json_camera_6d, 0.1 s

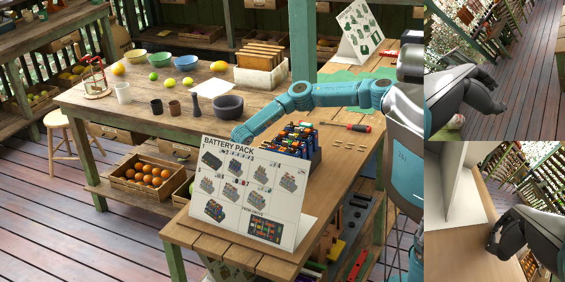R 37 170 1990, 12 85 51, -99 15 -1, 2, tips 18 34 106, 19 58 107, 7 44 71. L 504 232 1134, 12 85 51, 92 -29 26, 43, tips 15 -18 125, 21 -76 126, 5 -76 126. Base. Camera 2036, -12 -85 -51
{"right": {"position": [0.037, 0.170, 1.990], "rotation": [0.091, 0.507, -0.857, -0.988, 0.153, -0.014], "gripper": 0.002, "thumb": [0.018, 0.034, 0.106], "index": [0.019, 0.058, 0.107], "middle": [0.007, 0.044, 0.071]}, "left": {"position": [0.504, 0.232, 1.134], "rotation": [-0.369, -0.437, 0.820, 0.922, -0.287, 0.261], "gripper": 0.043, "thumb": [0.015, -0.018, 0.125], "index": [0.021, -0.076, 0.126], "middle": [0.005, -0.076, 0.126]}, "base": [0.000, 0.000, 0.000]}

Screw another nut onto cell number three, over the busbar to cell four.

{"right": {"position": [0.037, 0.170, 1.990], "rotation": [0.091, 0.507, -0.857, -0.988, 0.153, -0.014], "gripper": 0.000, "thumb": [0.018, 0.038, 0.104], "index": [0.020, 0.052, 0.105], "middle": [0.007, 0.044, 0.068]}, "left": {"position": [0.504, 0.232, 1.134], "rotation": [-0.369, -0.437, 0.820, 0.922, -0.288, 0.261], "gripper": 0.043, "thumb": [0.015, -0.018, 0.125], "index": [0.021, -0.076, 0.126], "middle": [0.005, -0.076, 0.126]}, "base": [0.000, 0.000, 0.000]}
